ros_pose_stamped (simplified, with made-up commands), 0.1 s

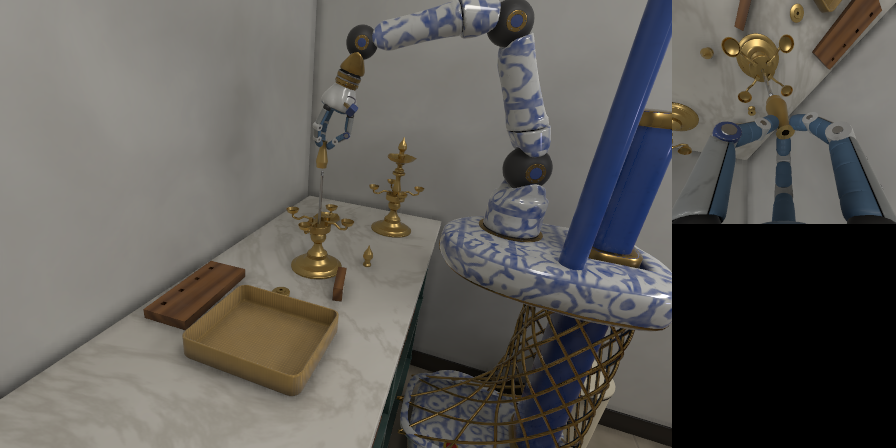R 563 122 372, 31 3 -95, 94 16 31, 16, tips 0 -15 146, 14 8 145, -14 8 145. Base. Camera 203 1038 555, 30 -87 -39, -93 -35 7
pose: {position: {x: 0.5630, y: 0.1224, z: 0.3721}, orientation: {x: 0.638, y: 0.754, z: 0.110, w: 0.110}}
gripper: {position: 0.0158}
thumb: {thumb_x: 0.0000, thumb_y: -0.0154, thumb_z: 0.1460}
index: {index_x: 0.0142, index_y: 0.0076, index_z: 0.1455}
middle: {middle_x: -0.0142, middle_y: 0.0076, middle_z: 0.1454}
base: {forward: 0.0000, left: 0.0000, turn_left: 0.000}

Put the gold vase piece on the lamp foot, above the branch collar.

pose: {position: {x: 0.5620, y: 0.1227, z: 0.3678}, orientation: {x: 0.638, y: 0.755, z: 0.107, w: 0.106}}
gripper: {position: 0.0010}
thumb: {thumb_x: 0.0000, thumb_y: -0.0048, thumb_z: 0.1410}
index: {index_x: 0.0021, index_y: 0.0026, index_z: 0.1395}
middle: {middle_x: -0.0006, middle_y: -0.0002, middle_z: 0.1372}
base: {forward: 0.0000, left: -0.0001, turn_left: 0.000}
